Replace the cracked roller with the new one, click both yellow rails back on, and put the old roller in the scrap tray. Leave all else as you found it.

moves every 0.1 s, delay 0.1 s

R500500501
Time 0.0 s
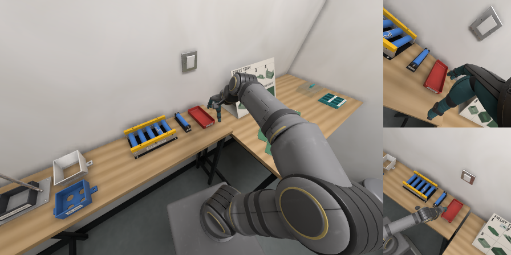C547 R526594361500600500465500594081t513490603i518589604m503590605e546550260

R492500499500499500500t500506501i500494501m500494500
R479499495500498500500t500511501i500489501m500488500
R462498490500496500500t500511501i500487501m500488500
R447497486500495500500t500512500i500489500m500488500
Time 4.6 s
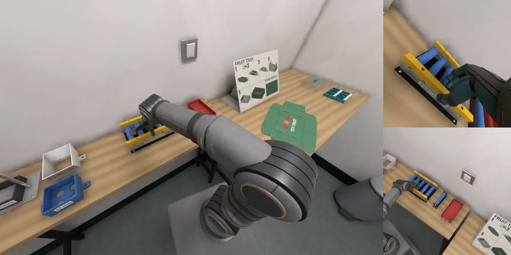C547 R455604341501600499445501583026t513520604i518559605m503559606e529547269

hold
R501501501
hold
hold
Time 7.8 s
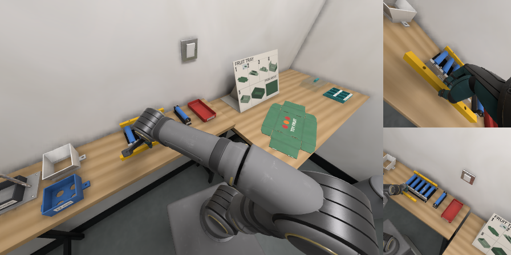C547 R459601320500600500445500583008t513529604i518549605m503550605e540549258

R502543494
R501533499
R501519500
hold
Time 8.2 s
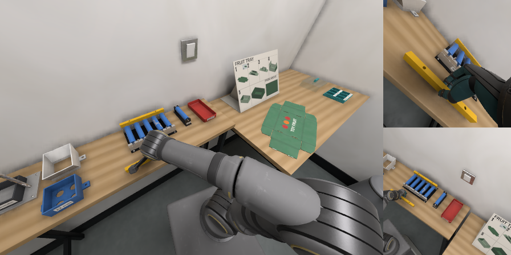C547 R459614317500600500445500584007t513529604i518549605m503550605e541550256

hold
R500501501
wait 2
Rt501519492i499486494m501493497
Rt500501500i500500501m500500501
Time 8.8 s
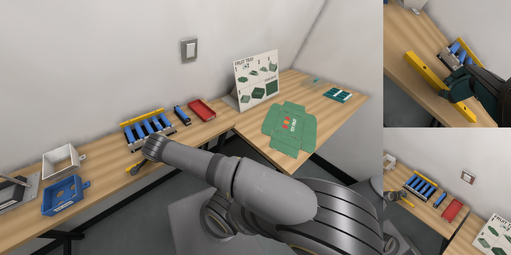C547 R459615317500600500445500583007t513529604i518549605m503549605e540550256

Rt500499500i500501500m500501500
Rt500499500i500502500m500502500
Rt500499499i500502499m500502499
Rt500498500i500503500m500503500
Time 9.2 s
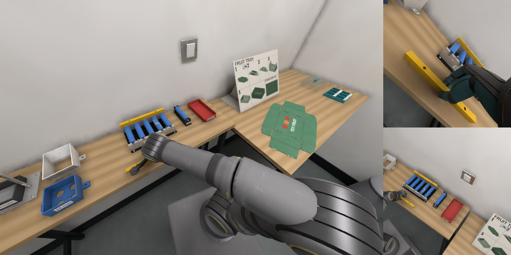C547 R459615317500600500445500583012t513526604i517551606m503551605e540550256

Rt500494500i500506500m500506500
Rt500495500m500505500
Rt500497500
hold
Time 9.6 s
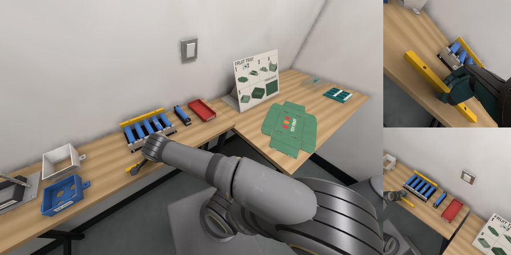C547 R459616317500600500445500583022t512522604i517556606m503556605e540550256

R500493501m501500500
R500482501
R500466502
R499450504
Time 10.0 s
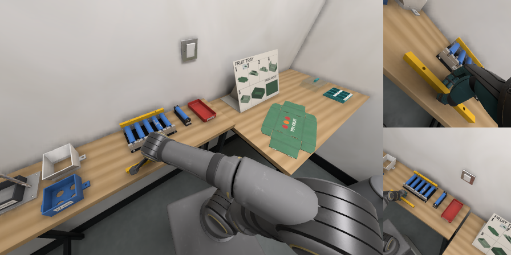C547 R459614317500600500445500584024t512521604i517557606m504557605e541550256

R493447515502500502500
R485457533505500503500
R477474549508500505500
R472488560510500506500
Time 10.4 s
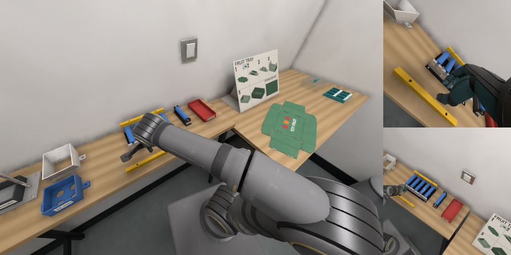C547 R457599321499600502445498583024t512521604i517557606m504557605e540550257

R470495565511500507500
R469499566511500507500
R469501567511500507500
R468501567511500508500
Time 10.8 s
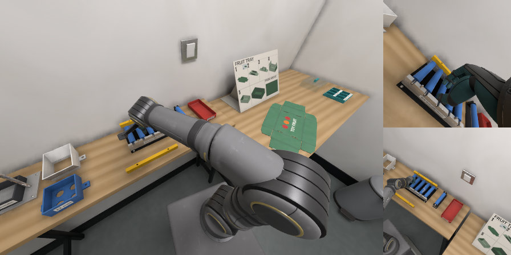C547 R448595340493599512445486583024t512521604i517557606m504557605e530547266

R471504562510500507500
R476508552509500506500
R483512537507499505500
R491513521
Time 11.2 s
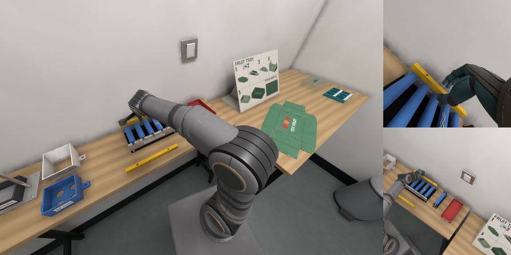C547 R439596358487597521447475581024t512521604i517557606m504557605e519547278

R496514510
R499514503
R500516501
R501516500
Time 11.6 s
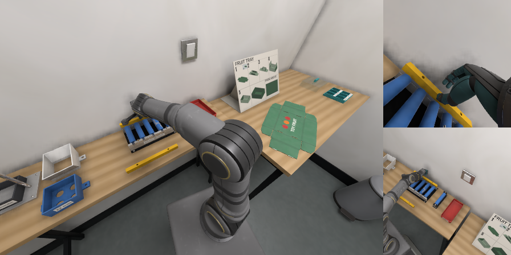C547 R436601366483595526447469579024t512521604i517557606m504557605e516548282

R501514500
hold
hold
hold
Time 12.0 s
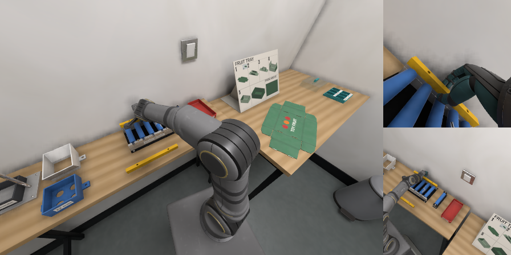C547 R436605365483595526447469579024t512521604i517557606m504557605e515548282

hold
hold
Rt500502500i500496499m500498500
Rt500504500i500493499m500495500
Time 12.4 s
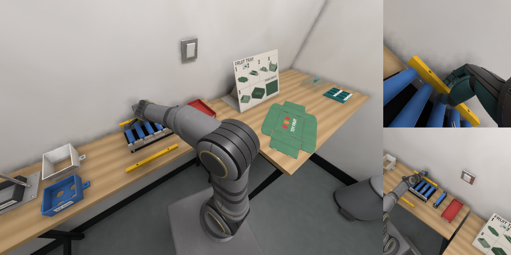C547 R436605365483595526447469579023t512521604i517557606m504557605e515548282

hold
Rt500503500m500495500
Rt500503500i500501500m500495500
Rt500503500m500495500
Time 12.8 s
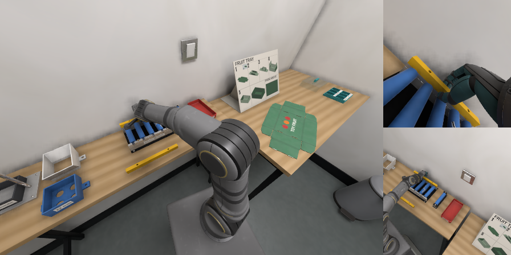C547 R436605365483595526447469579014t513525604i517552605m504552605e515548282

Rt500503500m500500499
Rt501506498i500496499m500497498
Rt502520492i500486495m500492496
Rt504532483i499478490m500486494
Rt505533481i499477489m500486493
Rt505533482m501485493
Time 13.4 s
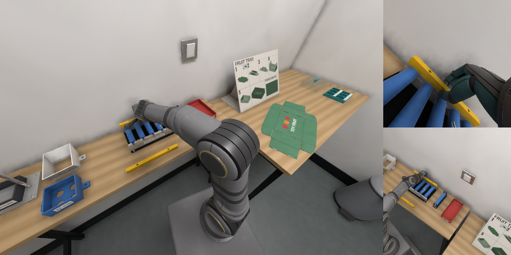C547 R436606365483595526447469579009t513529603i518550604m503550605e515548282

hold
hold
hold
R500492501
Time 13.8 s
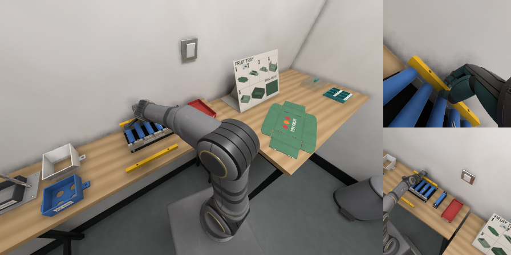C547 R436606365483595526447469579008t513529603i518550605m505550605e515548282

R501484500
R503476493500501500500
R507474483
R512481466498500499500
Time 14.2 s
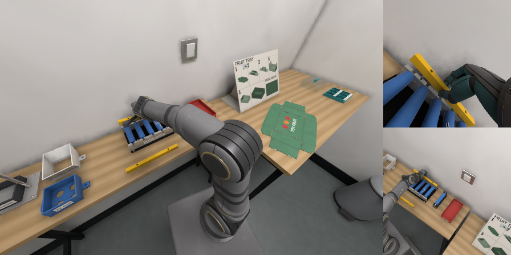C547 R436601365483595526447469579008t513529604i517549604m505549605e516548282

R518488452
R521494442497500498500
R523498438497500498500
R524500436497500498500
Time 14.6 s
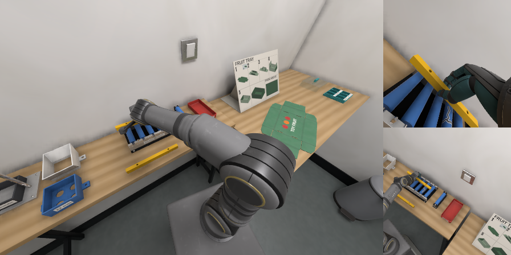C547 R441597350484596524447471580008t514529604i517549604m505549605e524546272

R524503437497500498500e540507465
R521514444497500498500e533508471
R517528456497501498500e523507479
R511541473
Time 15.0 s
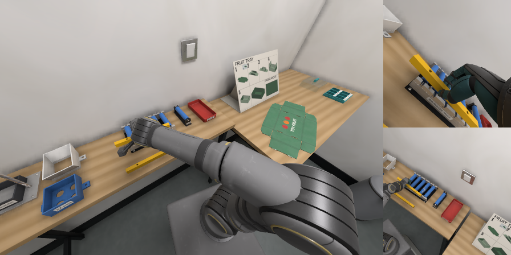C547 R448599330486597522447474580008t514529604i517549604m505549605e536548260

R506547486
R503542495
R501532499
R501518500
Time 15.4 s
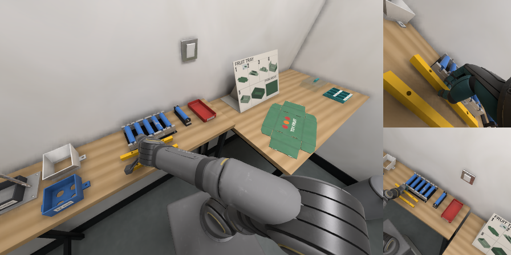C547 R450613325487597521447476581008t514529604i517549604m505549605e536549256

hold
Rt503534481
R500501501
hold
hold
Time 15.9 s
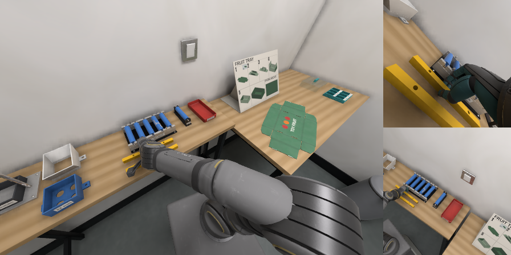C547 R450616325487597520447476581008t514529604i517549604m505549605e535549256

Rt501518493i500489496m500493497
Rt501500500i500499500m500499500
Rt500499500i500501500m500501500
Rt500498500i499501500m500501500
Rt500498500i500501499m500501499
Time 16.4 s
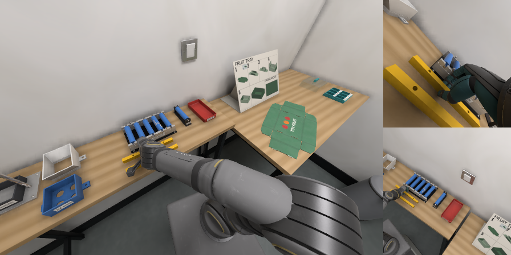C547 R450616325487597520447476581011t514528604i518552605m505551606e535549256

Rt500497500i500502499m500502499
Rt500490501i500509500m500509500
Rt499487501i500511501m499511500
Rt499486501i500507501m499507500
